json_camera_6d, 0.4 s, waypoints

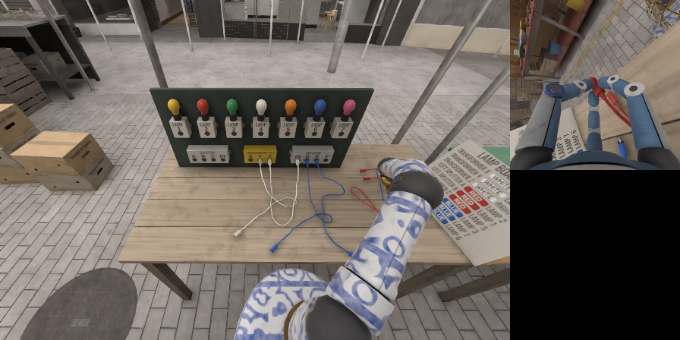R 548 234 697, 17 97 -15, -12 17 98, 13, tips 0 -12 145, 14 6 146, -15 6 146. Base. Head 0 46. Camera 775, 0 -70 -72
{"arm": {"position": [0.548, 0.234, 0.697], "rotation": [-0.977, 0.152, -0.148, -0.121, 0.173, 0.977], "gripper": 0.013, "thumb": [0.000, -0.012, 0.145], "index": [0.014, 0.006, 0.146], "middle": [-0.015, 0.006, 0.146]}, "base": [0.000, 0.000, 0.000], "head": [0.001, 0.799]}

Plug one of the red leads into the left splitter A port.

{"arm": {"position": [0.541, 0.111, 0.661], "rotation": [-0.845, 0.383, -0.372, -0.257, 0.321, 0.912], "gripper": 0.000, "thumb": [0.000, -0.012, 0.145], "index": [0.009, 0.005, 0.144], "middle": [-0.010, 0.005, 0.144]}, "base": [0.000, 0.000, 0.000], "head": [0.001, 0.799]}
